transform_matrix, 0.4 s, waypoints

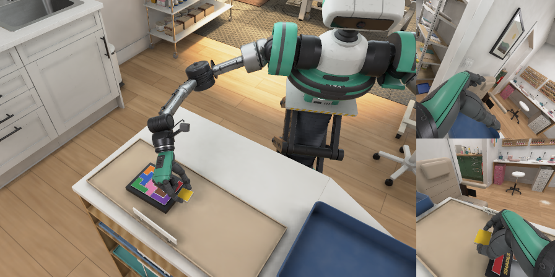R 578 -453 65, 18 58 -80, 96 -28 1, 21, tips 15 20 125, 15 70 126, 6 43 66, -10 41 60, -21 41 54. L 517 129 429, 69 -67 -27, -72 -68 -14, 96, tips 15 12 123, 21 -106 124, 4 -106 125, -13 -107 122, -28 -104 102. Base. Camera 1082 -292 836, -69 -12 -71, -17 98 0
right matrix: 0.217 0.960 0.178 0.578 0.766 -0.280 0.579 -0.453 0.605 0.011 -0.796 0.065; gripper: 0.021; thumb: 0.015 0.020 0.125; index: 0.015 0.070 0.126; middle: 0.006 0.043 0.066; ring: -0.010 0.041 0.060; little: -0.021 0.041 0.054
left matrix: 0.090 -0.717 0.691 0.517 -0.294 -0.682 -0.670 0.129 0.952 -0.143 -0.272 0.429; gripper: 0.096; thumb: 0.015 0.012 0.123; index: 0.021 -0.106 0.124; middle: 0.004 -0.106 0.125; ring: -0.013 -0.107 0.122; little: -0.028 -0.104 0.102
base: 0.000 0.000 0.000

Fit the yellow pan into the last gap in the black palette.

right matrix: 0.283 0.933 0.223 0.524 0.742 -0.360 0.566 -0.521 0.608 0.006 -0.794 0.061; gripper: 0.007; thumb: 0.016 0.028 0.124; index: 0.016 0.063 0.124; little: -0.021 0.040 0.054
left matrix: 0.091 -0.717 0.692 0.517 -0.294 -0.683 -0.669 0.129 0.952 -0.142 -0.272 0.429
